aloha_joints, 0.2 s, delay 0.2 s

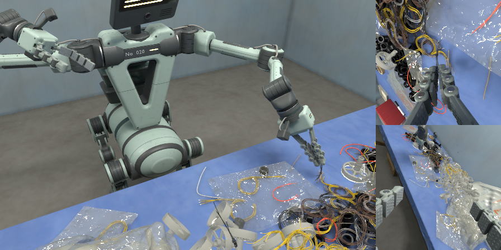R joints 95 107 -51 134 -52 54 -30, 403 -257 321, 70 60 -39, 71 -59 37, 116. L joints 87 37 -78 79 -132 90 -14, 754 298 73, 49 37 -79, -62 -48 -62, 3. Torso joints 219. Camera 1180 -331 647, -74 37 -57, 44 90 0
[1.512, 0.652, -1.365, 1.380, -2.299, 1.572, -0.251, 0.03, 1.653, 1.874, -0.890, 2.334, -0.899, 0.946, -0.516, 1.00, 0.219]

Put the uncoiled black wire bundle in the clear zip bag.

[1.508, 0.631, -1.400, 1.302, -2.336, 1.585, -0.260, 0.00, 1.653, 1.874, -0.891, 2.334, -0.899, 0.946, -0.516, 1.00, 0.219]
